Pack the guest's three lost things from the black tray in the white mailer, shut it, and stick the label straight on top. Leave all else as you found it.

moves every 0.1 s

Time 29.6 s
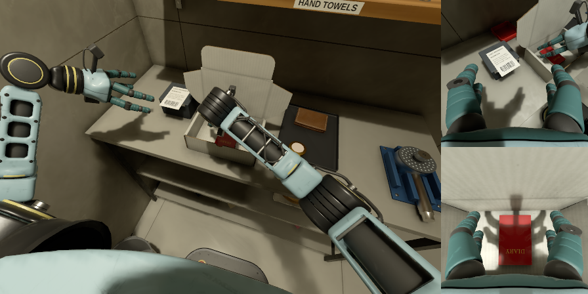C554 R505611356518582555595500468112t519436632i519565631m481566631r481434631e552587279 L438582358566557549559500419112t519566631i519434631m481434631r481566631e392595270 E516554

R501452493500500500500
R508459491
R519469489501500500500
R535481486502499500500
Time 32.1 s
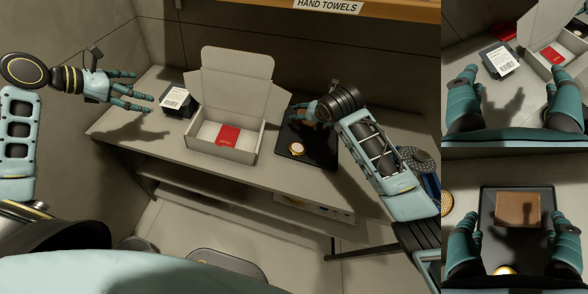C554 R577610361524577559593499463112t519434631i519566631m481566631r481434631e593591262 L437582358566557549559500419112t519566631i519434631m481434631r481566631e392595270 E516554

Rm500508496r500492496
hold
hold
hold
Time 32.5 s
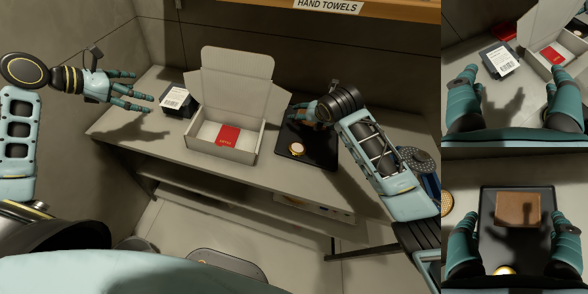C554 R577610361524577559593499463112t519434631i519566631m481574627r481426627e593591262 L437582358566557549559500419112t519566631i519434631m481434631r481566631e392595270 E516554

Rr500499500
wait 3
R505503506500501500500
R510506514500502500500
R515508524500503500500
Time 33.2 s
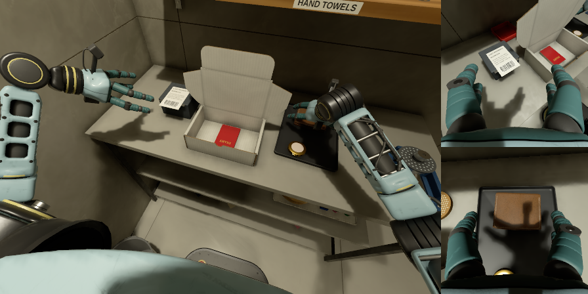C554 R578611363525577559592499462112t519434631i519566631m481574627r481425627e592590263 L437582358566557549559500419112t519566631i519434631m481434631r481566631e392595270 E516554

R518509529501503500500
R517512528501503500500
R514515523502502500500
R510517515
